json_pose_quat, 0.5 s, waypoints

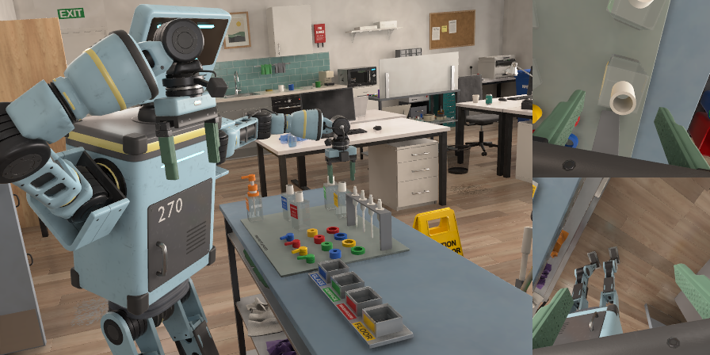R 361 -269 1335, 0 0 -100, 0 -100 0, 110. L 234 771 1016, -1 0 -100, 75 66 -1, 76. Base. Camera 886 -922 1515, -49 84 -25, 87 48 -9
{"right": {"position": [0.361, -0.269, 1.335], "rotation": [0.000, -1.000, 0.001, -0.001], "gripper": 0.110}, "left": {"position": [0.234, 0.771, 1.016], "rotation": [0.004, -0.415, -0.910, 0.002], "gripper": 0.076}, "base": [0.000, 0.000, 0.000]}

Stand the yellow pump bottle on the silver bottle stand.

{"left": {"position": [0.233, 0.774, 0.953], "rotation": [0.004, -0.425, -0.905, 0.002]}}
